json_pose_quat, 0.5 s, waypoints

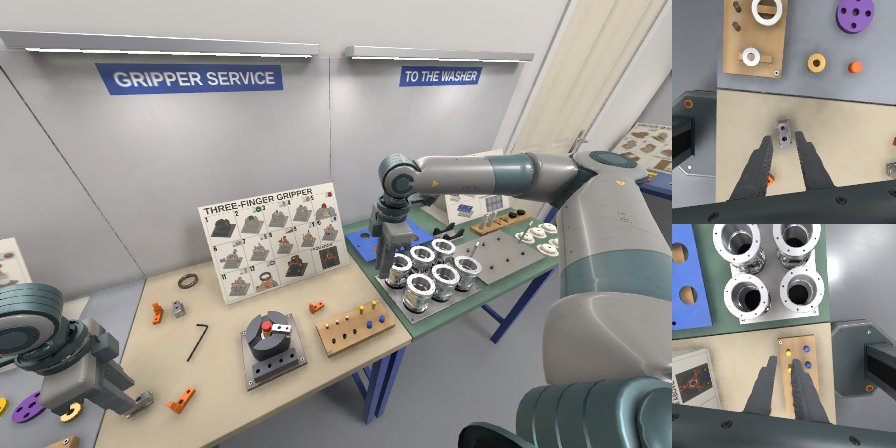R 463 -317 160, 0 0 -100, -97 25 0, 22. L 464 271 61, 0 0 -100, 97 25 0, 34. Base. Camera 135 -37 588, 75 -34 -57, -41 -91 0
{"right": {"position": [0.463, -0.317, 0.160], "rotation": [0.003, -0.611, 0.792, 0.000], "gripper": 0.022}, "left": {"position": [0.464, 0.271, 0.061], "rotation": [0.002, 0.614, 0.789, 0.001], "gripper": 0.034}, "base": [0.000, 0.000, 0.000]}

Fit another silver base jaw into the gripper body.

{"right": {"position": [0.463, -0.316, 0.160]}, "left": {"position": [0.464, 0.271, 0.028]}}
